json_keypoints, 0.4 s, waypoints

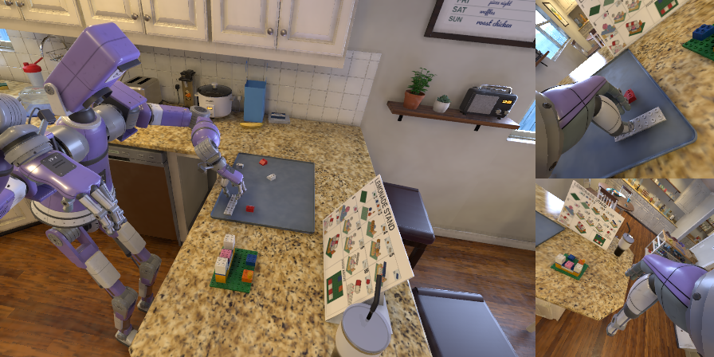R 382 -334 388, 0 0 -100, 100 0 0, 96, tips 15 -12 123, 21 106 124, 4 106 125, -13 107 122. L 485 184 60, 0 0 -100, -99 -14 0, 22, tips 15 -28 124, 24 -66 125, 7 -65 126, -10 -40 66. Base. Camera 781 -641 782, -15 80 -58, 97 24 8
{"right": {"points": [381.5, -334.5, 508.3, 323.8, -334.4, 388.1, 439.8, -334.4, 388.4], "thumb": [14.9, -12.1, 123.1], "index": [21.1, 105.7, 124.2], "middle": [4.0, 106.3, 125.3], "ring": [-12.5, 106.7, 121.6]}, "left": {"points": [484.9, 184.3, 179.7, 463.8, 181.0, 59.7, 505.8, 186.9, 59.6], "thumb": [15.3, -28.3, 124.3], "index": [24.0, -65.8, 125.5], "middle": [6.7, -65.5, 125.5], "ring": [-9.8, -40.1, 65.7]}, "base": [0.0, 0.0, 0.000]}

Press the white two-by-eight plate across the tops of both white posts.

{"right": {"points": [381.4, -334.6, 508.2, 323.7, -334.4, 388.1, 439.7, -334.4, 388.4]}, "left": {"points": [484.8, 184.0, 193.5, 463.4, 180.8, 73.5, 505.6, 186.7, 73.4], "thumb": [15.4, -28.3, 124.3], "index": [23.9, -66.8, 125.5], "middle": [6.7, -65.3, 125.5], "ring": [-9.9, -40.3, 65.5]}, "base": [0.0, 0.1, 0.000]}
